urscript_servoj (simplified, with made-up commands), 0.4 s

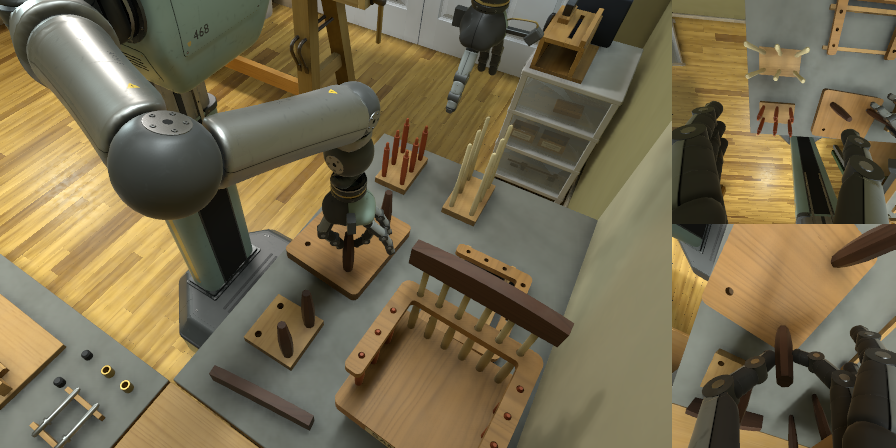R joints 94 25 -110 112 -71 -5 139, 446 -89 125, 2 1 -100, 80 60 2, 14, tips 0 -17 143, 23 78 145, 0 15 145, -23 77 145. L joints 131 37 -127 109 -70 27 -114, 512 226 317, 0 0 -100, 0 -100 0, 126, tips 0 76 145, 23 -74 147, 0 -74 147, -23 -74 147. Torso joints 811. Base. Camera 694 -523 823, -33 52 -79, 84 54 0
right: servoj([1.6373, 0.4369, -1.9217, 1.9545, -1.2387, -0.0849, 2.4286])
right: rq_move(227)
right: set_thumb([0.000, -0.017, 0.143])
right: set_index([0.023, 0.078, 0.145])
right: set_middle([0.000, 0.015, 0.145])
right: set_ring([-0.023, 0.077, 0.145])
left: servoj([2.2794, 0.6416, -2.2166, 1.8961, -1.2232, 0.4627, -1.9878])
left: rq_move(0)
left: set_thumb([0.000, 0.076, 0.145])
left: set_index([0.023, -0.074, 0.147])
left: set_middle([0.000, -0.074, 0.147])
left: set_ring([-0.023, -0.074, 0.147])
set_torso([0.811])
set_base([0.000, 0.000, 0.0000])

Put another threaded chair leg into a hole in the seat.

right: servoj([1.6003, 0.4454, -1.8758, 1.9449, -1.2798, -0.0993, 2.7916])
right: set_thumb([0.000, -0.018, 0.143])
right: set_middle([0.000, 0.016, 0.146])
right: set_ring([-0.023, 0.078, 0.145])
set_base([0.000, 0.000, -0.0003])
